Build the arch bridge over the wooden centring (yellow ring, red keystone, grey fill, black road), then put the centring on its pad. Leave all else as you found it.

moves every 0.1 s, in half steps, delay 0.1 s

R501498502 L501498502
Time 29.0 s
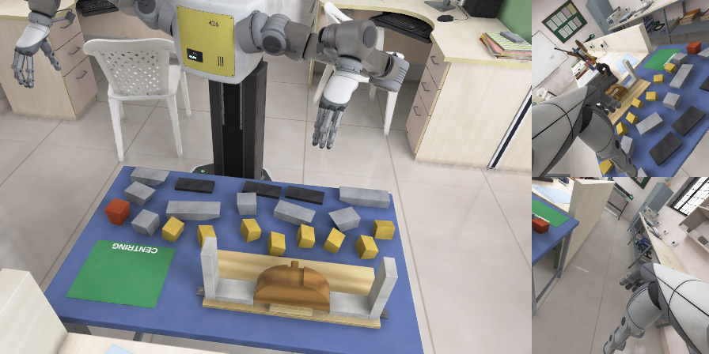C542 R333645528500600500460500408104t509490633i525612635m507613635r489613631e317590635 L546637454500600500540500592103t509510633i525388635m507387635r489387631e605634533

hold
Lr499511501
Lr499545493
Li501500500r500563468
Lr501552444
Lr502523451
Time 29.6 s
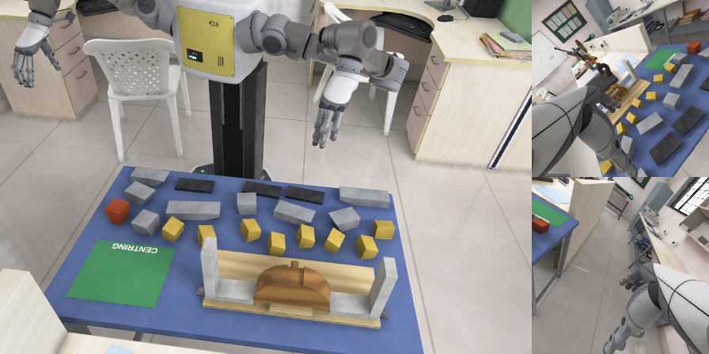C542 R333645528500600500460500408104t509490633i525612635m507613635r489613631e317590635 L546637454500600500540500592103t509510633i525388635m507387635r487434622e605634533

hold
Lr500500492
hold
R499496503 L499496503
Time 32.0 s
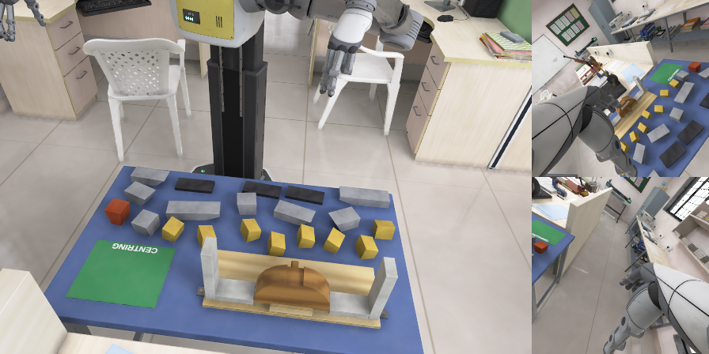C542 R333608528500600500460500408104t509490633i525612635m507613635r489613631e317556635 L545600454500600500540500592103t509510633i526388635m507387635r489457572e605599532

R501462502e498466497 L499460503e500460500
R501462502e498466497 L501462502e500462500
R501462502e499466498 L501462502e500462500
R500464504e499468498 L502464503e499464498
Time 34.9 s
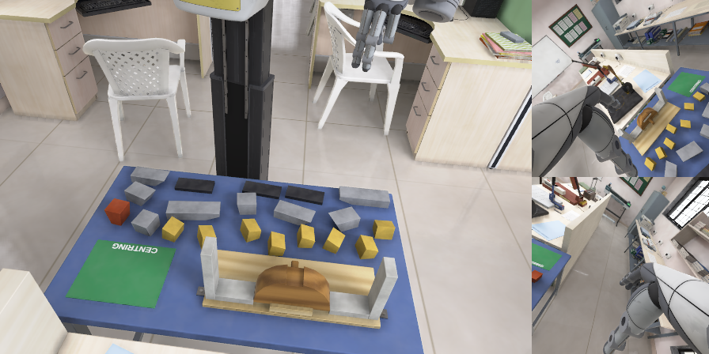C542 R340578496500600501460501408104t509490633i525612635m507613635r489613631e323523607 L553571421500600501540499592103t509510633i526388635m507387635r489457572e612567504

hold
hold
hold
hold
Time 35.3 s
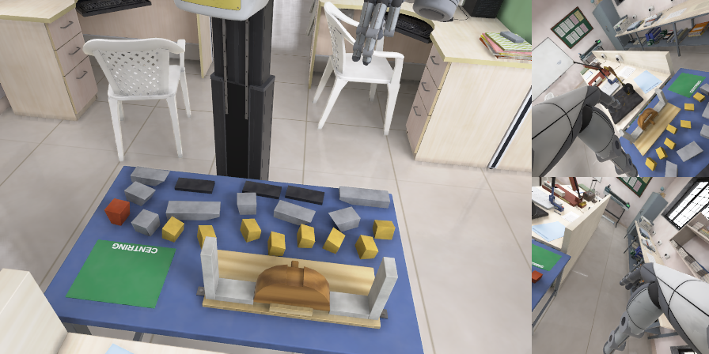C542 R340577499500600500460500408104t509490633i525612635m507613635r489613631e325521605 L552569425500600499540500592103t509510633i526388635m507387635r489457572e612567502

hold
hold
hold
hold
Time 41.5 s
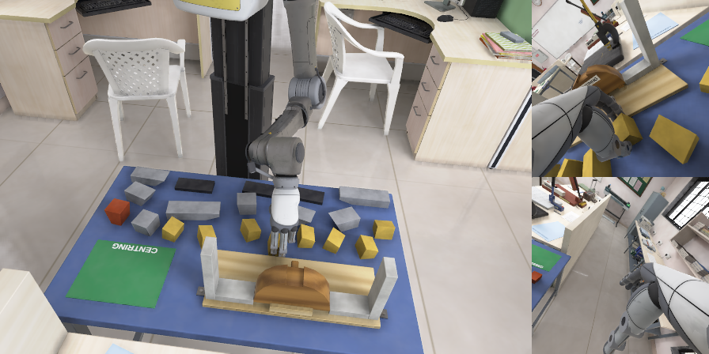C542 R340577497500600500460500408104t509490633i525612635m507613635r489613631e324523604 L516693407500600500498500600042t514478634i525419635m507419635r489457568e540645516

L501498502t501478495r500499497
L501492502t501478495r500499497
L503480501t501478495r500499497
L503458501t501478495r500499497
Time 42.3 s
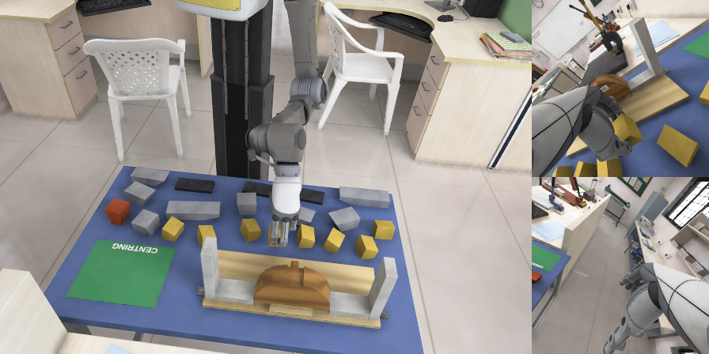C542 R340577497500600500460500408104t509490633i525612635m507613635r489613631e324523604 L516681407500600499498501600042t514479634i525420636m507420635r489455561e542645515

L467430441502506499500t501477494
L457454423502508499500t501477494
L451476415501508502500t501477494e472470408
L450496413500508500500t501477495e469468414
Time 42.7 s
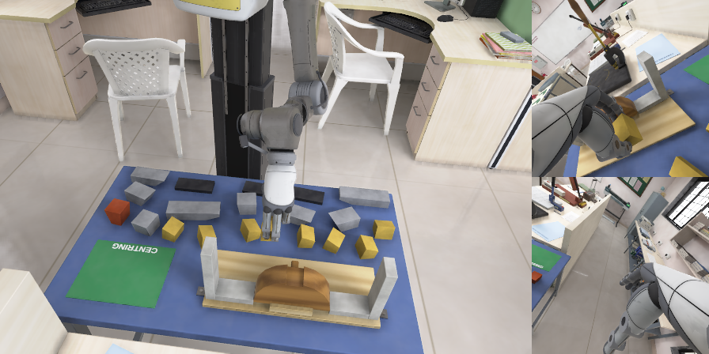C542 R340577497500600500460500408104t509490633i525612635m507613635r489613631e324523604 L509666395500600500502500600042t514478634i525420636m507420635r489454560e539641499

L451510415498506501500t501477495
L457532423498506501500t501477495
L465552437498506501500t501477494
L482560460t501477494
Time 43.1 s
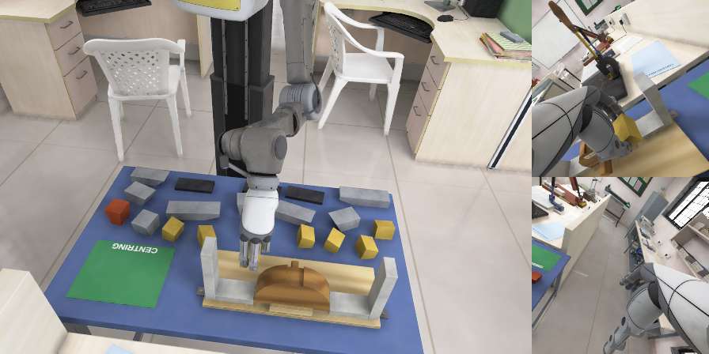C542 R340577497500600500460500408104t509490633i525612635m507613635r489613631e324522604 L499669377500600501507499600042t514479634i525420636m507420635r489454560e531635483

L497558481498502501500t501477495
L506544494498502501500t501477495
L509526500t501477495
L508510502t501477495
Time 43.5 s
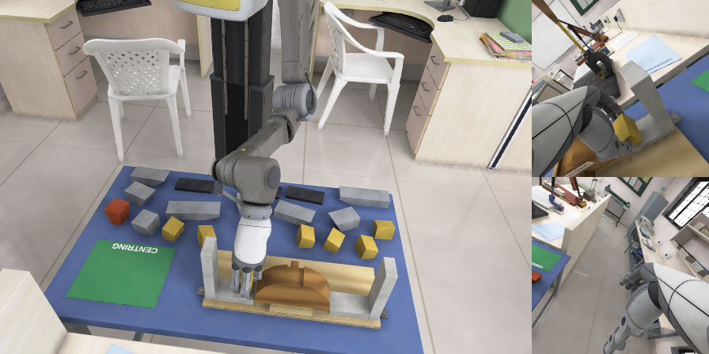C542 R340577497500600500460500408104t509490633i525612635m507613635r489613631e324522604 L496681371500600501510499600042t514479634i525420636m507420635r489454560e528633479

Lt501477495
Lt501477494
L501500502498500501500t501477494
Lt501477495
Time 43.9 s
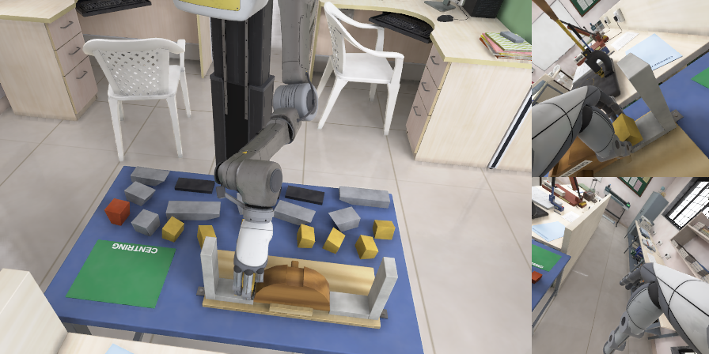C542 R340577497500600500460500408104t509490633i525612635m507613635r489613631e324522604 L497682371500600501510499600042t514479634i525420636m507420635r489454560e528633479

Lt501477495
Lt501477495
L505504502t501477495
L508510502499500503500t501477495
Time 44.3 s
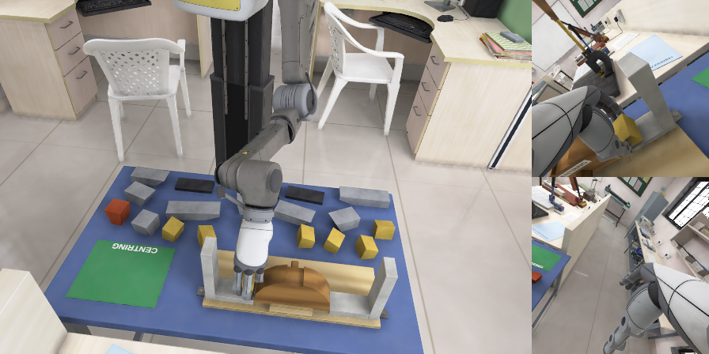C542 R340577497500600500460500408104t509490633i525612635m507613635r489613631e324522604 L497683371500600500510500599042t514479634i525420636m507420635r489454560e528633479

L510510501t501477495
L508506502t501477495
L505502502t501477495
Lt501477495
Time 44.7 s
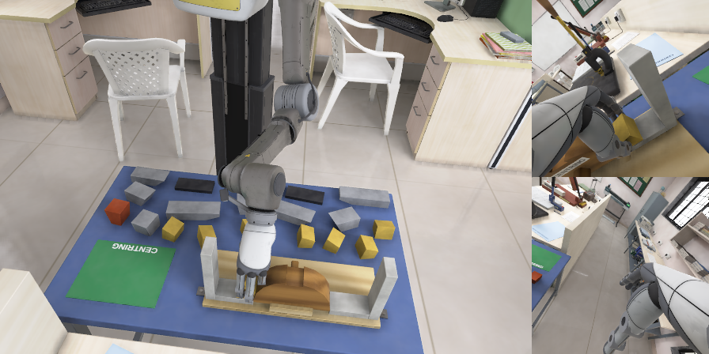C542 R340577497500600500460500408104t509490633i525612635m507613635r489613631e324522604 L499685371499600500510500600042t514479634i525420636m507420635r489454560e528633480

Lt501477495
Lt501477495
Lt501483496i499509498m500508498
Lt500494499i500503499m500503499
Lt500501500i500499500m500499500
hold
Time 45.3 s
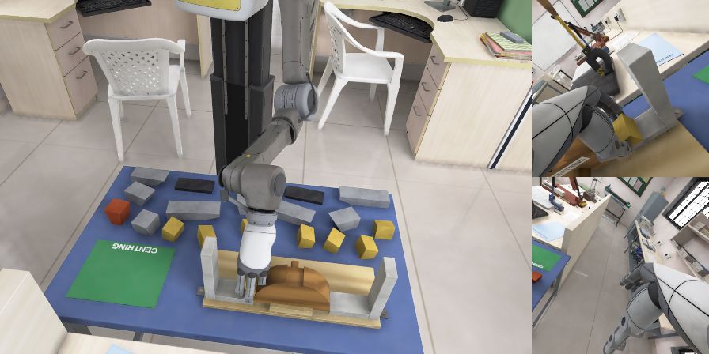C542 R340577497500600500460500408104t509490633i525612635m507613635r489613631e324522604 L499685371499600500510500600043t514479634i526420635m507420635r489454560e529633480

Li500499500m500499500
Lt500501500i500499500m500499500
Lt500502500i500497500m500497500
Lt499506500i500494500m500494500r500501503
Lt499505500i500495500m500495500r500502506
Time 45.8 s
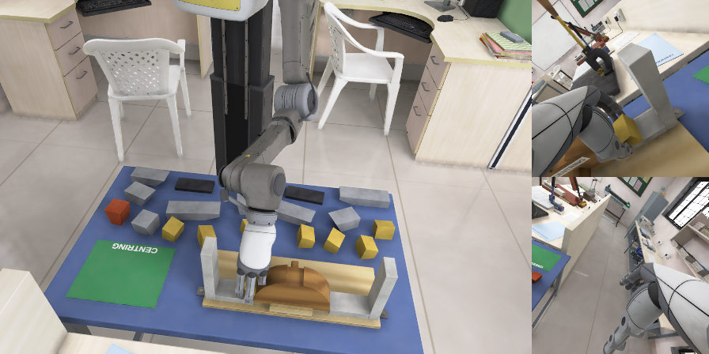C542 R340577497500600500460500408104t509490633i525612635m507613635r489613631e324522604 L499685371499600500510501600048t513482634i526418636m507417635r489454560e529633480

Lt500503500m500498500r500503507
Lr500501507
L503490501
L503478501t500499500r500500503
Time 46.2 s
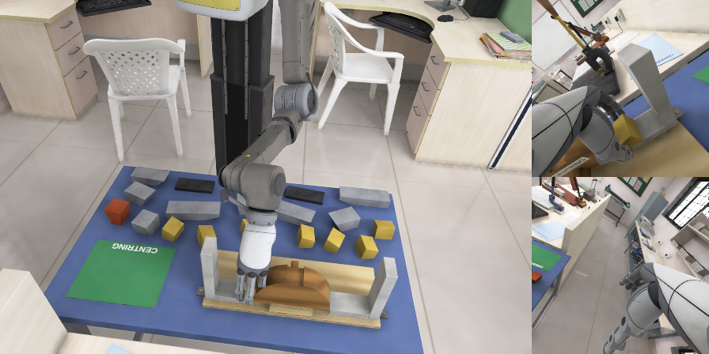C542 R340577497500600500460500408104t509490633i525612635m507613635r489613631e324522604 L499685371499600500510500600057t513486634i526413636m507413635r489457568e529633480

L501458502500502500500
L501438502500504500500
L501416502500508500500
L498402505500512500500
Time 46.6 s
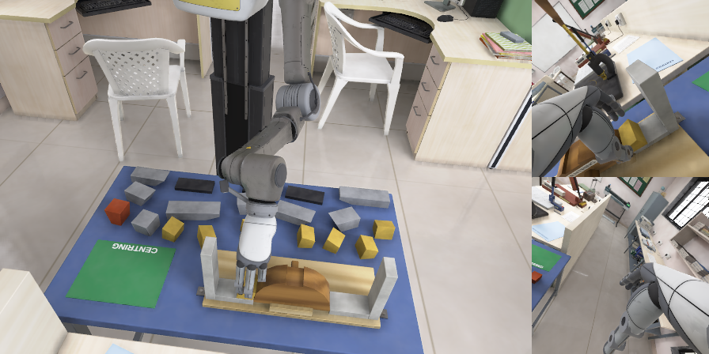C542 R340577497500600500460500408104t509490633i525612635m507613635r489613631e324522604 L498677371499600499511501599056t513485634i526413636m507413635r489457571e530633479

L486398512500520500500
L475402521500528500500
L457414533503538501500
L442428544503548501500
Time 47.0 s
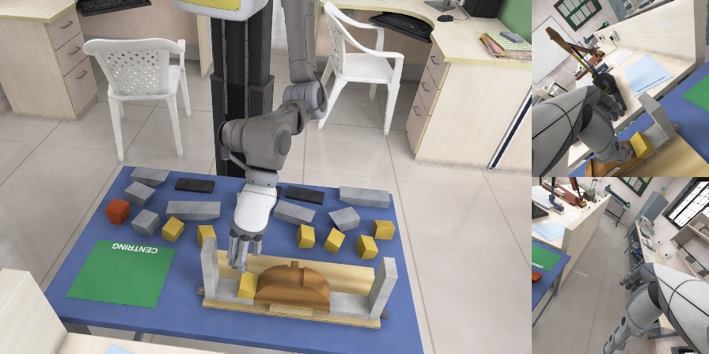C542 R340577497500600500460500408104t509490633i525612635m507613635r489613631e324522604 L495656373499600499525502597056t513485634i526413636m507413635r489457571e534630476

L431446552500554500500
L424462556500556500500
L420474558503556501500
L420482558503556501500
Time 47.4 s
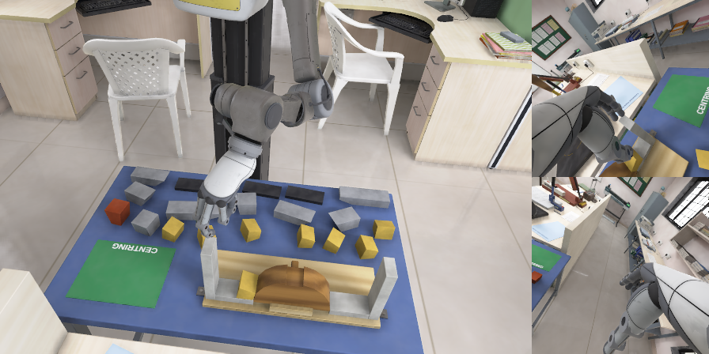C542 R340577497500600500460500408104t509490633i525612635m507613635r489613631e324522604 L481644383500600499559501581056t513485634i526413636m507413635r489457571e537628473

L421492560503556501500
L419500561501556502500
L419506561501556502500
L420512558501556502500
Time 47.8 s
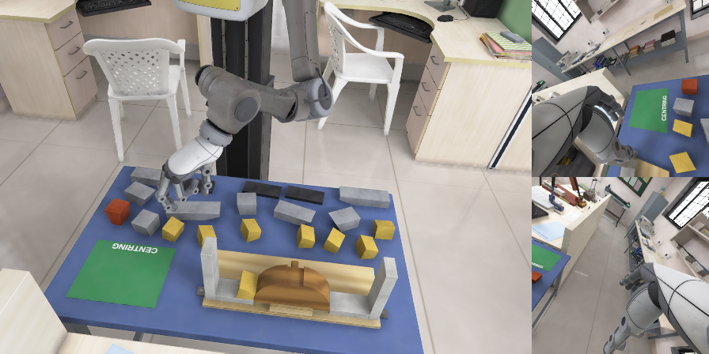C542 R340577497500600500460500408104t509490633i525612635m507613635r489613631e324522604 L464642396500600500586500551056t513485634i526413636m507413635r489457571e535626470

L420522558501556502500
L420532558501556502500
L426546557501554502500
L432558551501552502500
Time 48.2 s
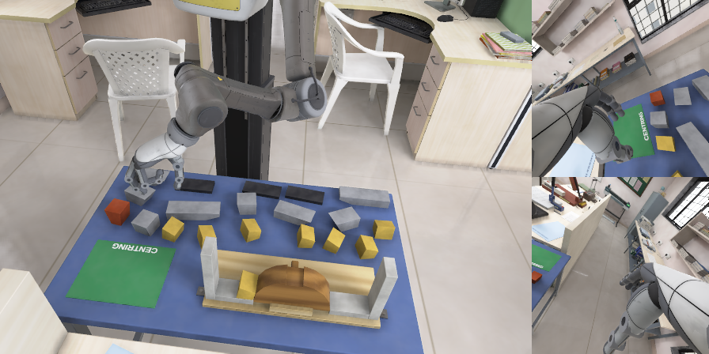C542 R340577497500600500460500408104t509490633i525612635m507613635r489613631e324522604 L446647408500600500599500512056t513485634i526413636m507413635r489457571e529624467

L442574544501546502500
L453584535500540500500
L467592527500532500500
L477592520501526502500e458506507
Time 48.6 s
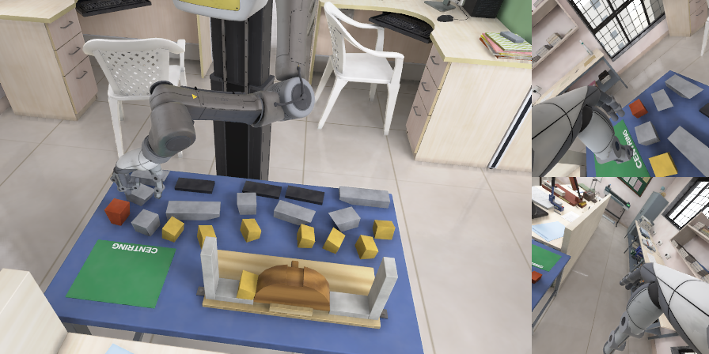C542 R339577497500600500460500408104t509490633i525612635m507613635r489613631e324522604 L433662417500600500597499477056t513485634i526413636m507413635r489457571e521623466

L486582512499518503500
L493566508498512501500
L500546504
L504528503500502500500
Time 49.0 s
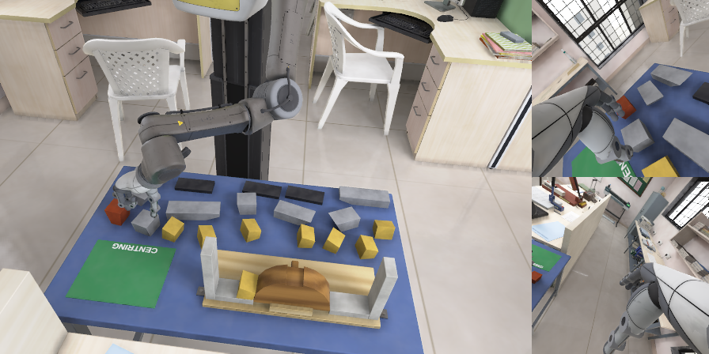C542 R339577497500600500460500408104t509490633i525612635m507613635r489613631e324522604 L429681420500600500593500463056t513485634i526413636m507413635r489457571e514625468

L504512503
hold
hold
L501504502
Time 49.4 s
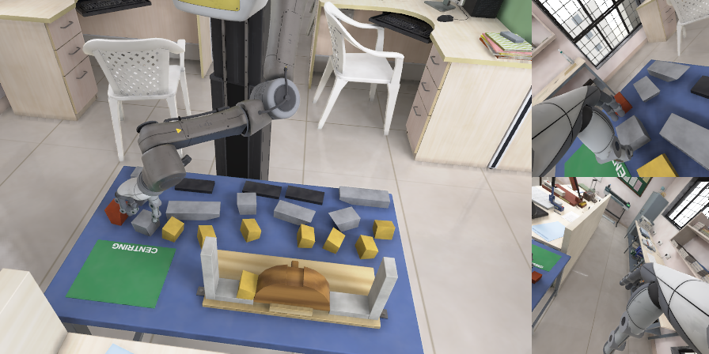C542 R340577497500600500460500408104t509490633i525612635m507613635r489613631e324522604 L429684420500600500592500462056t513485634i526413636m507413635r489457571e513625468

L501510502
L501520502
L501526502
L501524502
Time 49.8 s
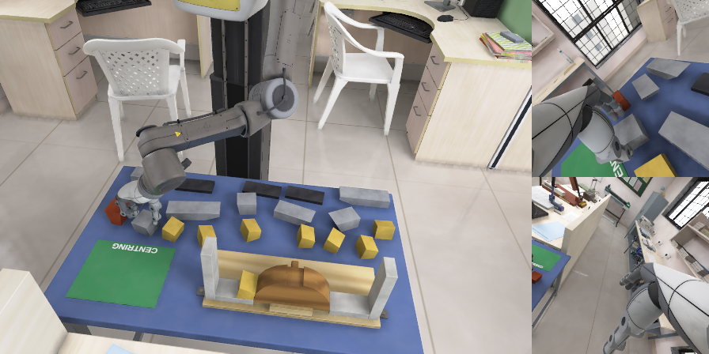C542 R340577497500600500460500408104t509490633i525612635m507613635r489613631e324522604 L429688420500600500592500462056t513485634i526413636m507413635r489457571e512625468

L503514501
L503506501
hold
L503498501
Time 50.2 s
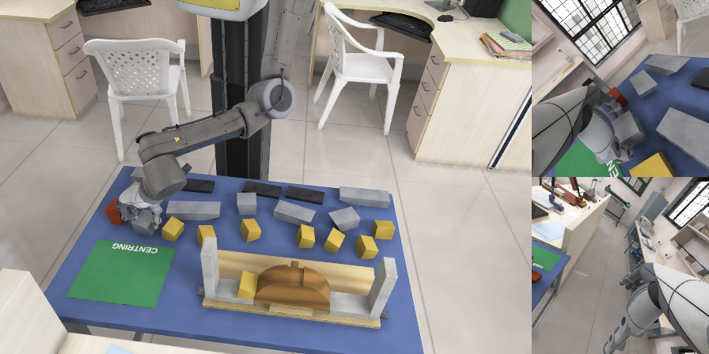C542 R340577497500600500460500408104t509490633i525612635m507613635r489613631e324522604 L429691420500600500592500462056t513485634i526413636m507413635r489457571e511625469

hold
Lt500498500i500502500m500502500
Lt501495500i500505500m500505500
Lt501492500i500508500m500508500
Lt501495500i500505500m500505500
Lt501496500i500506500m500505500
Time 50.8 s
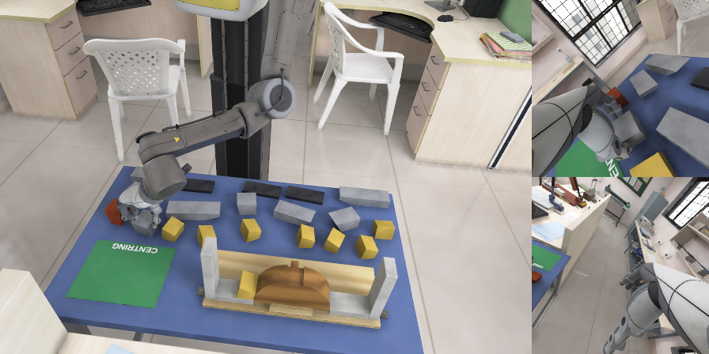C542 R340577497500600500460500408104t509490633i525612635m507613635r489613631e324522604 L429691420500600500592500462045t514480634i526418636m507418635r489457571e511625469

Lt500496499i500502499m500502499
Lt501486498i499506499m500506499r500499498
Lt502477495i499510498m499509497r500500497
Lt502477495i499511498m499510497r500500497
Lt502477495i499513498m499512497r500500497
Lt502477495r500500497
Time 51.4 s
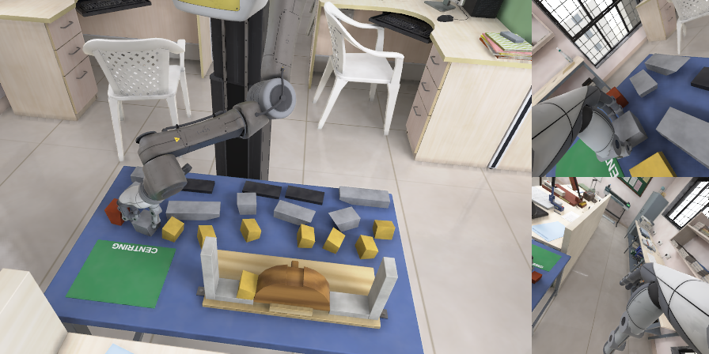C542 R340577497500600500460500408104t509490633i525612635m507613635r489613631e324522604 L429691420500600500592500462042t514478634i526420635m507420635r489456568e511625469

Lt502477495r500499497
Lt502476495r500499497
Lt502476495r500499497
L503488501t502476494r500499497
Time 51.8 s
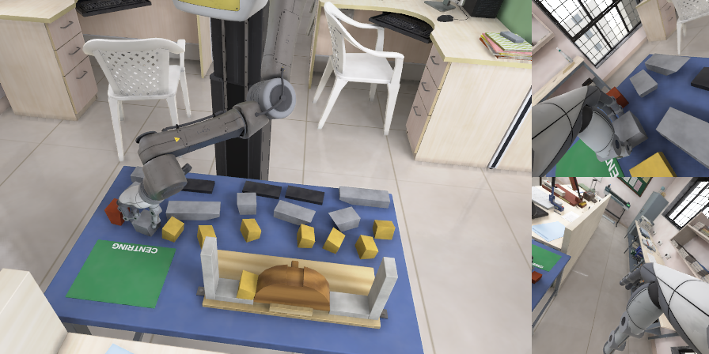C542 R340577497500600500460500408104t509490633i525612635m507613635r489613631e324522604 L429691420500600500592500462042t514479634i526421636m506420635r489455564e511625469

L503476501t502476494
L503456501498498501500t502476494r500499498
L504434503500494500500t501476494
L507414501500488500500t501477494r500499499
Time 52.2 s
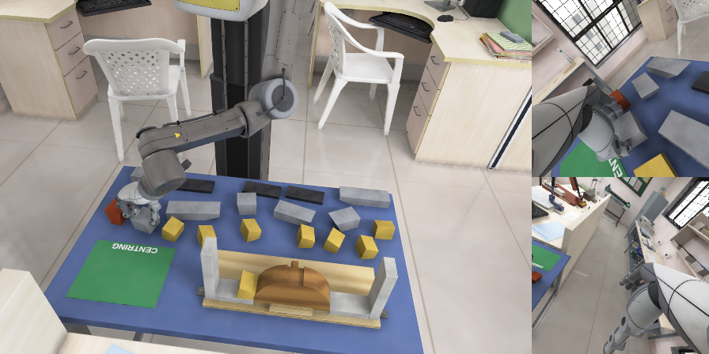C542 R339577497500600500460500408104t509490633i525612635m507613635r489613631e324522604 L429687420500600499593500462042t514479634i526420636m506420635r489454561e512625469

L512402493500482500500t501477494
L529402482501474502500t501477494
L545406473501466502500t501477494
L558416464502458499500t501477494
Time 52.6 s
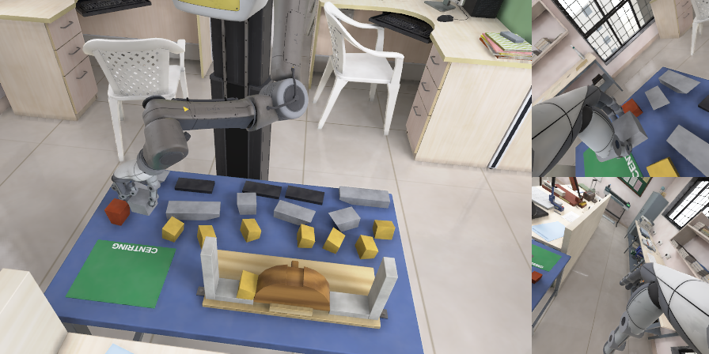C542 R339577497500600500460500408104t509490633i525612635m507613635r489613631e324522604 L431667418500600499597500475042t514479634i526420636m506420635r489453560e519625467

L565426457502456499500t501477494e533500502
L571434454500454500500t501477495
L574440452500452500500t501477495
L578444450500450500500t501477495
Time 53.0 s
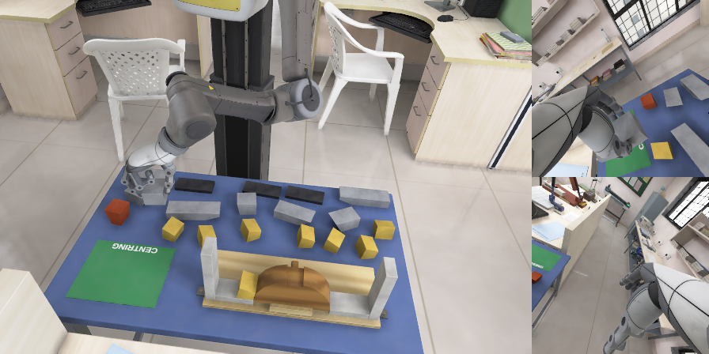C542 R340577497500600500460500408104t509490633i525612635m507613635r489613631e324522604 L445651409500600500600500507042t514479634i526420636m506420635r489453560e528625468

L581448448500448500500t501476494
L582454446500448500500t501476494
L583458443500448500500t501476494
L581466444499446498500t501476494
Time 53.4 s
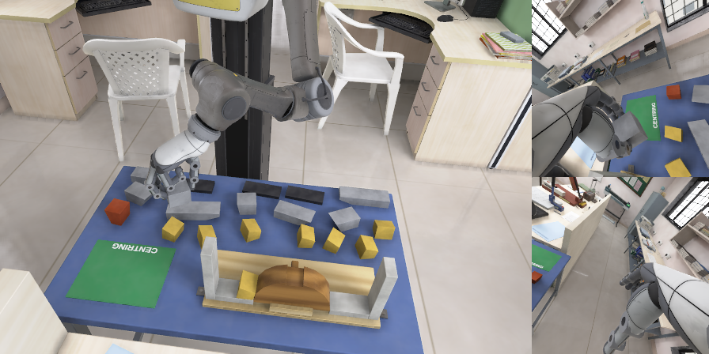C542 R340577497500600500460500408104t509490633i525612635m507613635r489613631e324522604 L461640398499600500590501544042t514479634i526421636m506420635r489453560e536624469

L581474444499446498500t501476494e503496498
L579484445499446498500t501476495
L576498447502444499500t501476494
L568522449501444497500t501476494m500511496
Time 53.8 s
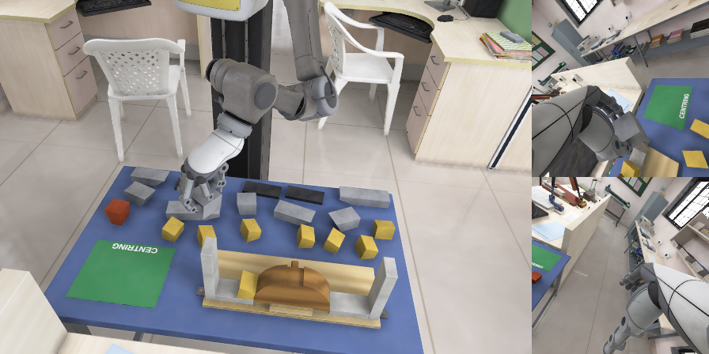C542 R340577497500600500460500408104t509490633i525612635m507613635r489613631e324522604 L478635386499600500565500576042t514479634i526421636m506420635r489453560e538624469

L558546452499446498500t501476494
L540574462499454498500t501476495
L526592472499462498500t500476495m500511497
L511602483499472498500t500476495
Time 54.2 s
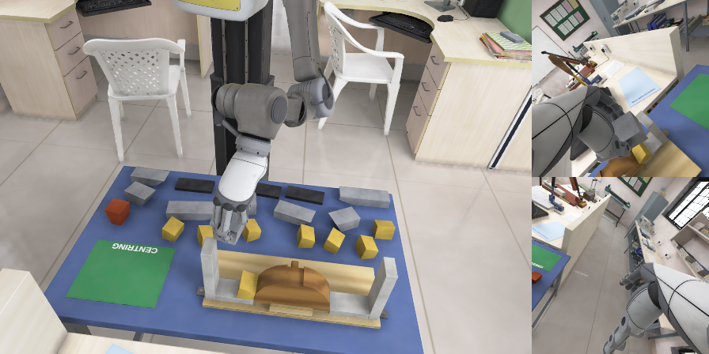C542 R340577497500600500460500408104t509490633i525612635m507613635r489613631e324522604 L491644375499600501531499595042t514479634i526421636m507420635r489453560e536626471

L500604491499480498500t500476494
L492590498497486499500t500476494
L489572501497492499500t500476494
L490550503499496498500t500476495
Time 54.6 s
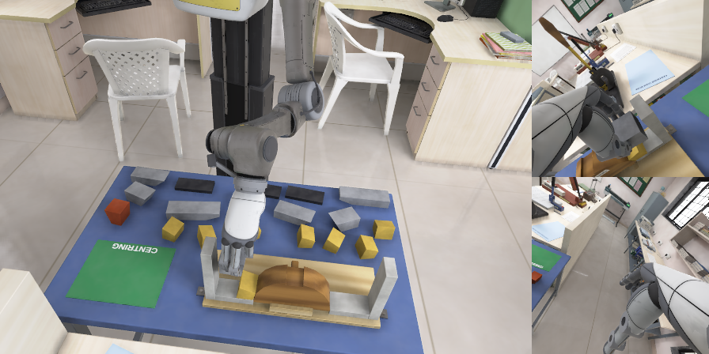C542 R340577497500600500460500408104t509490633i525612635m507613635r489613631e324522604 L492664372499600501514499599042t514479634i526421636m507420635r489453560e530630476

L493530504t501476495
L497512504t501476494
Lt501476494
Lt501476494
